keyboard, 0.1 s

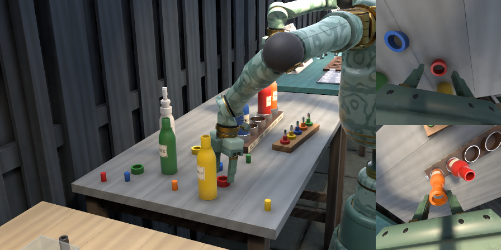R 325 357 1753, -9 99 9, -71 -1 -71, 41. L 78 557 1167, -12 99 -5, 50 1 -87, 68. Base. Camera 593, -2 32 95, 100 5 0

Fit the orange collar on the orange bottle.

R> f4 s1 x10 L> f6
